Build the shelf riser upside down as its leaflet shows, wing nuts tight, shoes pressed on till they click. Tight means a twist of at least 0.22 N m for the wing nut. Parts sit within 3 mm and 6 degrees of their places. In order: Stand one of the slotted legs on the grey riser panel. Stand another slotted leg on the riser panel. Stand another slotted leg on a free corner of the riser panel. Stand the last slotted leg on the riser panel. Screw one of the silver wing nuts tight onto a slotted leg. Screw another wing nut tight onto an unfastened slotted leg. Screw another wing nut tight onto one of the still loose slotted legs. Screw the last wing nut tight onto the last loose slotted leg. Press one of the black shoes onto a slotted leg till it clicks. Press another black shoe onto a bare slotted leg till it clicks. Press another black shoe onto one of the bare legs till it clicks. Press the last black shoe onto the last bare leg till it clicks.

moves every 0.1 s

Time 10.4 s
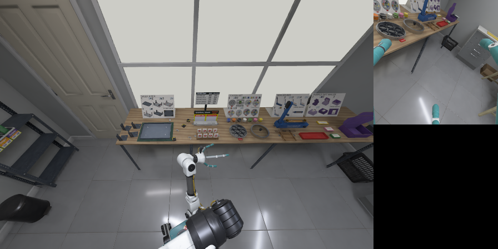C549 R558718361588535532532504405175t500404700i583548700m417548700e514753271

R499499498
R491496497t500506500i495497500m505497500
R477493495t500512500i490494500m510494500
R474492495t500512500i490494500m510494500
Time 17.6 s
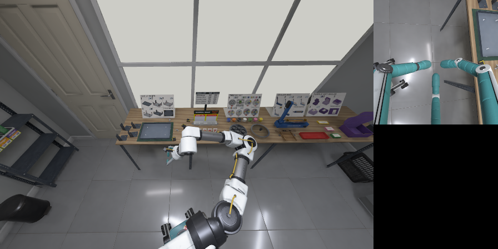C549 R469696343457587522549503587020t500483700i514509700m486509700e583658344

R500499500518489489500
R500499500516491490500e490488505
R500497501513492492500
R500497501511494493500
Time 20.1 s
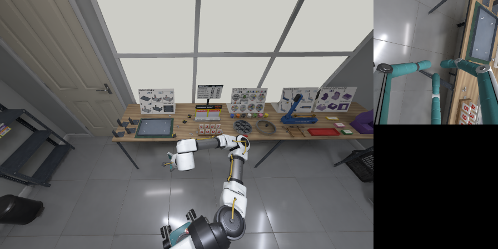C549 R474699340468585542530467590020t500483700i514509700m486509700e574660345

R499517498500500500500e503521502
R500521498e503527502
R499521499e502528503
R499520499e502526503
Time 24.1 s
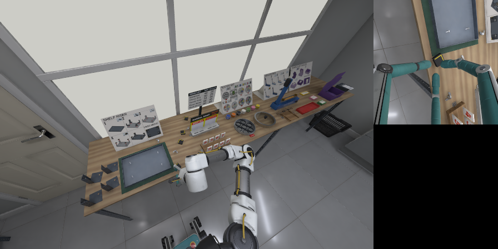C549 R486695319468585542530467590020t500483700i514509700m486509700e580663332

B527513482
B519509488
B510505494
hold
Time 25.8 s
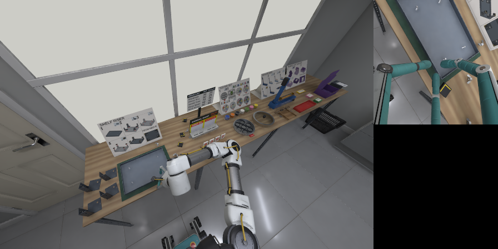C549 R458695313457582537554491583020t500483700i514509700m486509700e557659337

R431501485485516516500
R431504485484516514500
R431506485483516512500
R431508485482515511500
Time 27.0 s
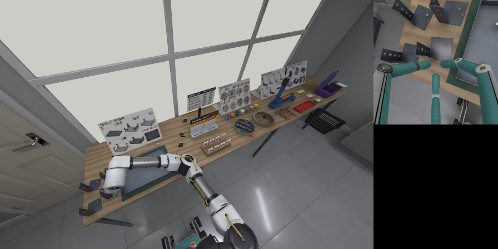C549 R383707296452587505587547517020t500483700i514509700m486509700e496676320

R457511491487510499500
R479505495494505500500
hold
hold
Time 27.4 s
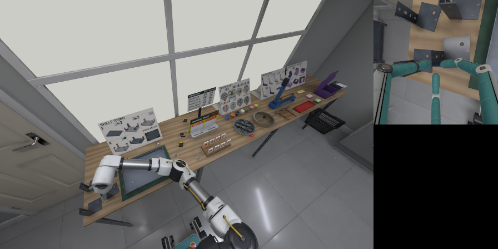C549 R373711294454589499589546503020t500483700i514509700m486509700e489677314

hold
hold
R501506499500500501500
R502514499
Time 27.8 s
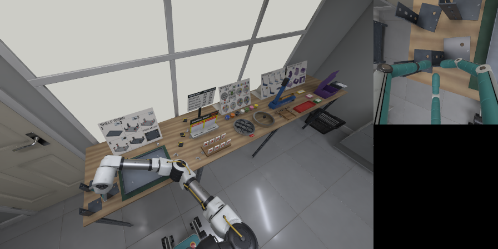C549 R373711294453588499588547503020t500483700i514509700m486509700e489677315

R502519500e505516499
R501518500
R500517499
R500517498
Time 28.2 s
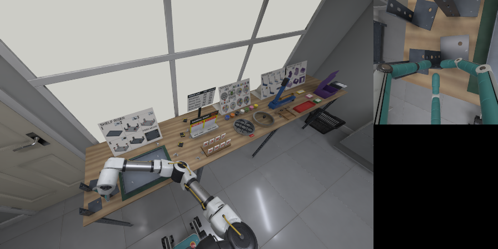C549 R373718295452588499588548503020t500483700i514509700m486509700e490682315

R500512498
hold
hold
R500499499t500503500i498498500m502498500
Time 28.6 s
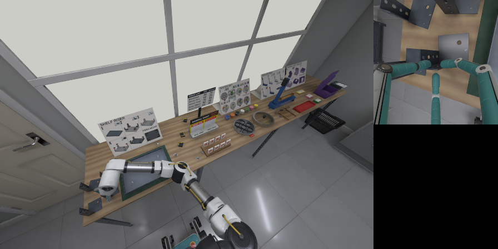C549 R373721295452588499588548503021t500483700i514509700m486508700e491684314

Rt500505500i496497500m504497500
Rt500506500i495497500m504497500
Rt500506500i495498500m505498500
Rt500506500i495498500m505498500
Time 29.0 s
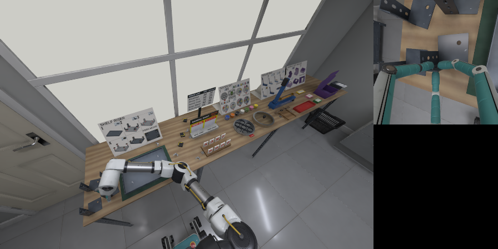C549 R373721295452588499588548503008t500490700i509505700m491505700e491684314

Rt500506500i495497500m505498500
Rt500501500i495497500m501499500
Ri494497499
Rt500509497i491496496m510494496
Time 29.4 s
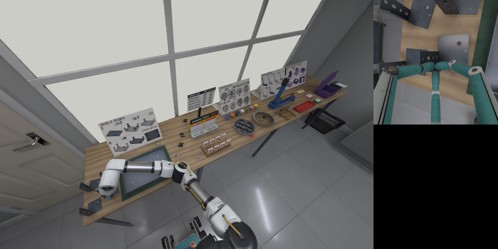C549 R373721295452588499588548503003t500492700i505502700m492505700e491684314

Rt500517493i483491491m519489491
R500498498t500522491i477488487m526485487
R500491499t500517493i481489490m522487490
R500483499t500513495i485491493m518489492
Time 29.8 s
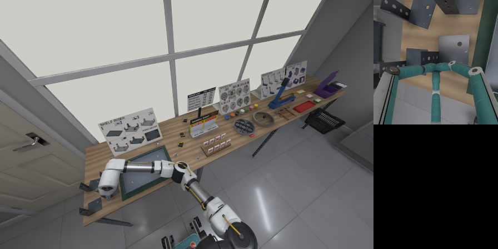C549 R373720295453588499588547503000t500495699i504502699m493505699e491684314

R500472499t500514494i484491492m519488491
R500467498t500516493i481489490m521487490
R500474498501500501500t500518492i479488488m524486488
Rt500518492i478487488m525485488
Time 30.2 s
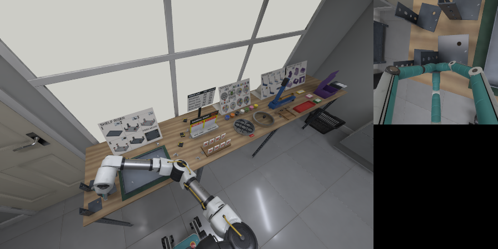C549 R373711294452588499588548503000t500496699i504502699m493505699e489678315

hold
hold
hold
R521496510502491498500
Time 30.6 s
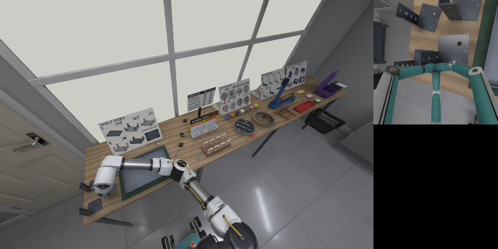C549 R373711294452588499588548503000t500496699i504503699m493505699e489678315

R541493521503482495500
R556491530504476494500e539502526
R559491530504474494500e539503524
R559492529503474495500
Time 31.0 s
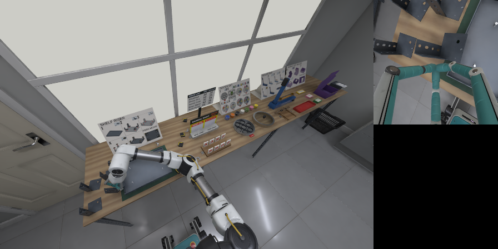C549 R393708304459591491585541532000t500496698i503503699m496502698e501678323

R559494530502474495500
R558495530502474496500
R558496529501474496500
R558497529501474497500
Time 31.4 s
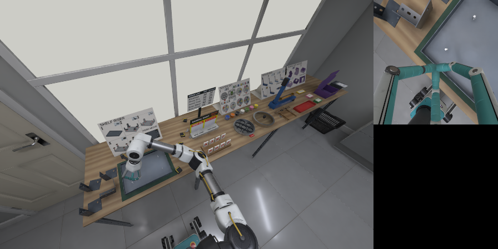C549 R415707315468593481572537559000t500496698i503503699m496502699e516678330

R557498529500474497500
R557499529500474498500e542490512
R557501529499474499500t500510496i487491494m513492494e545483512
R558501530498474499500t500502500i498498499m503499499e545484509
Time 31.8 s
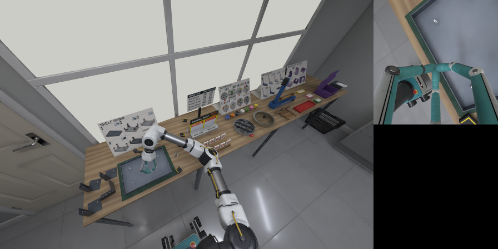C549 R434707324476593473553536577000t500496698i504503699m495502699e532675335

R558503529498474500500e542485507
R557504529497475501500t500502499e540484505
R556505528497475501500e538478504
R552508526496476502500i496497498e534484501
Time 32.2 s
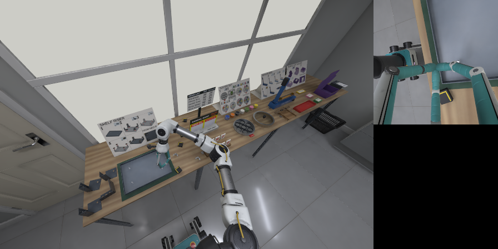C549 R458709336486592463522540589000t500495699i505504699m495503699e547669337

R544511523496478502500t500503499e524489500
R528509514497485502500e513495500
hold
hold
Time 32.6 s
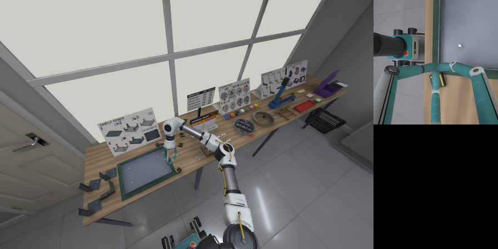C549 R467712340491590457506543590000t500495699i505504699m495503699e554666337

R499499498
hold
Rt500504499m504498498
Ri496497498 B502507500
B504519500
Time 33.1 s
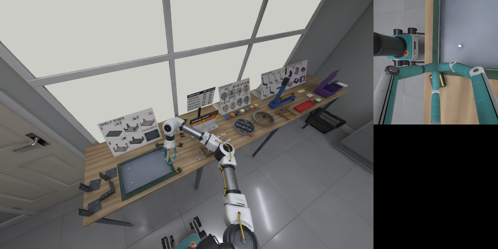C549 R466712340490590457506543590000t500495699i505504699m494503699e552666336

Rm505497498 B507532500
B510543500
B512552500
B513558500
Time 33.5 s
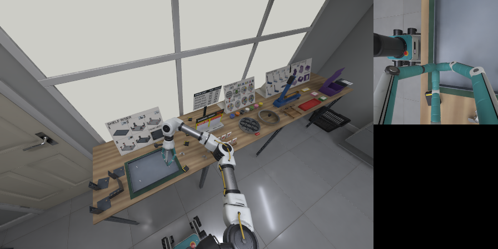C549 R464712339491590457506543590000t500495699i505504699m494503699e549666335

B513560500
B513559500
B513555501
B512549501
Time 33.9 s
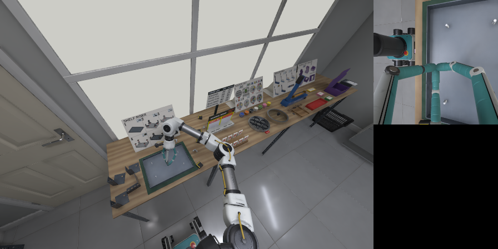C549 R467712340491590458506543590000t500495699i505504699m494503699e554666337

B509540500
B506529500
B504516500
hold
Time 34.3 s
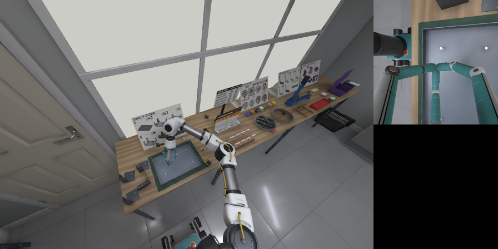C549 R469712342491590458506543590000t500495699i505504699m494503699e558666338

hold
hold
hold
hold
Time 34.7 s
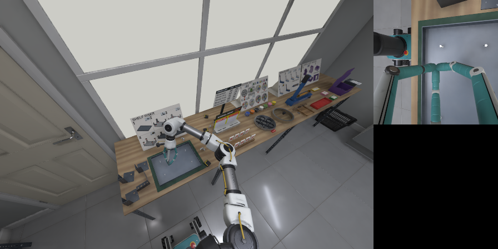C549 R468712341490590457506543590000t500495699i505504699m494503699e554666337

hold
hold
hold
hold
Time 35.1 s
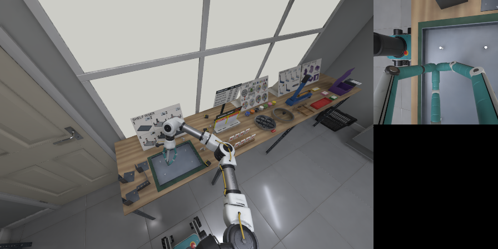C549 R467712340491590458506543590000t500495699i505504699m494503699e554666337

hold
R490498489508509501500t500503499m504498498
R480497479517518502500t500497500i501500500m499500500
R474496472522524503500t500491500i507503500m493504500
R472496470522526505500t500489500i509505500m491505500
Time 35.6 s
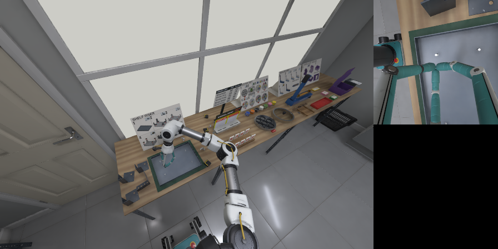C549 R461712336483595475522528593004t500491699i507504699m492504699e557664337

R472498471521527507500m493504501
R471499470520527508500
R468500468519528508500
R464502467517529506500
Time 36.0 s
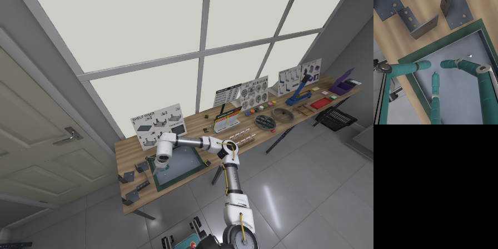C549 R450712328472596508551507585021t500483699i514509699m485508700e555660337

R460504466514530504500
R458505465512532501500
R457508465510533496500
R455509466508533492500e402479475
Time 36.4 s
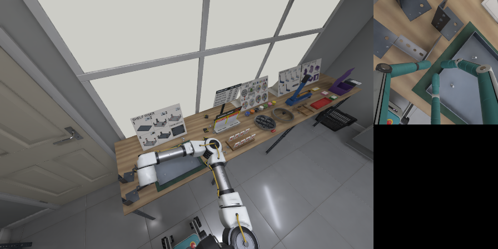C549 R437714319477592531577498564021t500483699i514509699m485508700e528654335

R455511468507532489500e400469461
R457512469507531487500e406463450
R462517473508529488500e414471443
R469521478509526490500e429483444
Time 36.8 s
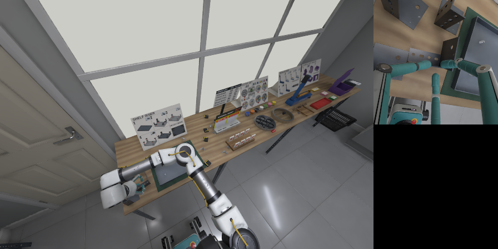C549 R423719308509589544595479523021t500483699i514509699m485508700e493642318

R481516487507517494500e456495462
R492507494e481498482
hold
hold
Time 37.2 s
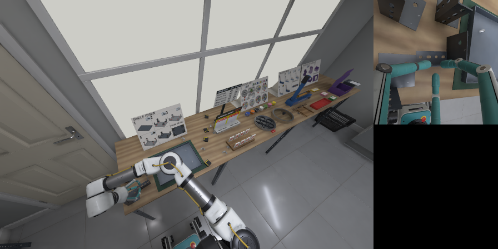C549 R420723305521586547596472507021t500483699i514509699m485508700e483640308

hold
R500507499499501500500
R499515498
R499520498
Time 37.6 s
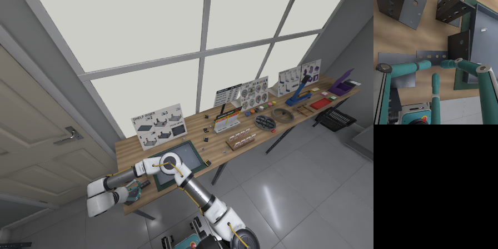C549 R419726305521586546596472507021t500483699i514509699m485508700e482642308

R500518499500500501500
R501517499
R501516499
R500511499t500500501
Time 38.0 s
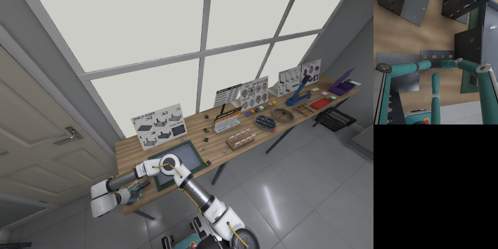C549 R419732305521586546596473507021t500483699i514509699m485508700e481646309

hold
R500501499
Rt500503500i498499501m503498500
Rt500506499i496498500m505497499
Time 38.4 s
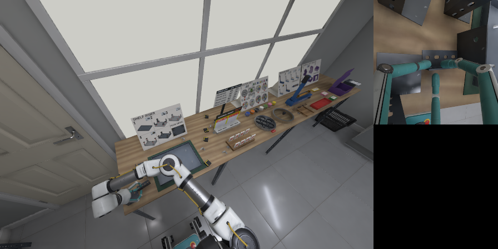C549 R419734305521586546596473507020t500484700i514509700m486508700e481647309

Rt500506500i496497500m505497500
Rt500506500i495497500m505498500
Rt500505500i495497500m504498500
Rt500506500i495497500m505497500
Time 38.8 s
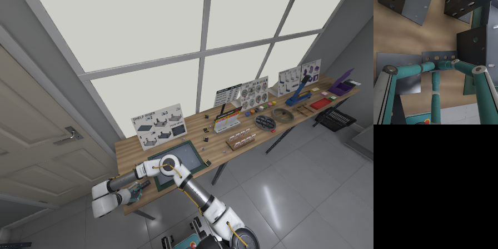C549 R419734305521586546596473507006t500491700i509505700m492505700e481647309

Rt500501500i495497500m501500500
Ri494497499
Rt500509497i491496496m510494496
Rt500523490i477488487m527484486
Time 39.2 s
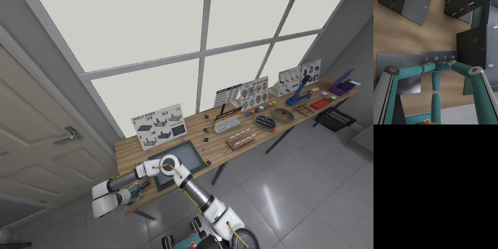C549 R419734305521586546596473507000t500494700i505502700m493505700e481647309

Rt500527487i470484483m533480481
Rt500525488i471484483m532480482
R500497499m531480483
R500491499t500523489
